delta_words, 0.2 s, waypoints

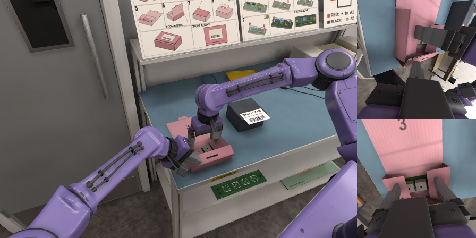R 92 600 518, -2 100 0, 94 2 34, 90. L 59 575 424, 67 69 26, 65 -72 25, 0. Base. Camera 646, 0 68 73, 100 0 0

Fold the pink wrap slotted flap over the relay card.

R right 1 down 5 near 1 tipright 1 open 1 L right 15 down 2 near 42 tipnear 3 tipright 1 open 1 B500500500
